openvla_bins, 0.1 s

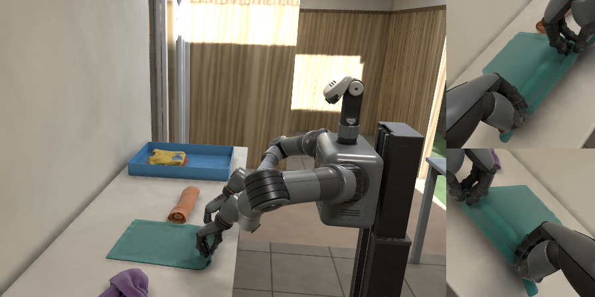R -26 312 1537, 3 95 30, -99 7 -13, 0, tips 18 43 121, 25 60 125, 6 60 125, -13 53 121. L -43 362 1374, 4 96 29, 92 8 -38, 0, tips 18 -45 120, 25 -60 125, 6 -58 124, -13 -53 121. Base. Camera 1605, 3 -95 -30

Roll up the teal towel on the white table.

125 127 129 125 132 119 0 128 128 128 128 128 128 128 128 128 128 128 128 124 128 129 127 132 120 0 128 128 128 128 128 128 128 128 128 128 128 128 128 128 128
